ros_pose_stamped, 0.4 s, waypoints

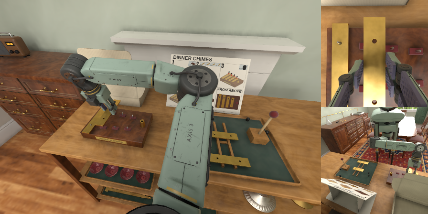R 737 166 121, 31 -11 -94, -32 -95 0, 36. Base. Camera 240 -11 534, 75 -10 -65, -13 -99 0
pose: {position: {x: 0.7366, y: 0.1656, z: 0.1209}, orientation: {x: 0.972, y: -0.162, z: 0.167, w: 0.029}}
gripper: {position: 0.0355}
base: {forward: 0.0000, left: 0.0000, turn_left: 0.000}

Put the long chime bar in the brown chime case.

pose: {position: {x: 0.7394, y: 0.1841, z: 0.1023}, orientation: {x: 0.972, y: -0.162, z: 0.169, w: 0.027}}
gripper: {position: 0.0237}
base: {forward: -0.0001, left: 0.0000, turn_left: 0.000}
